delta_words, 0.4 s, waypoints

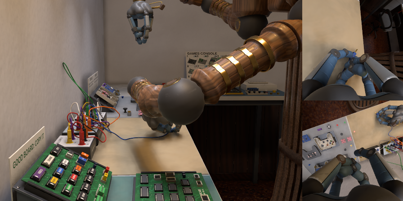R -43 16 1673, 7 99 -13, -87 0 -49, 0, tips 0 21 147, 20 0 179, 0 -25 106, -20 0 179. L 83 366 1362, 44 67 59, 40 -74 54, 0, tips 0 -20 150, 12 0 175, 0 24 107, -13 0 175. Base. Camera 383, 0 18 98, 100 0 0

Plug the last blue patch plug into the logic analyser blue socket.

R right 0 cw 1t500505495i500500499m500499506r500499499 L up 1t500494494i481500487m500501506r519500487 B500500500
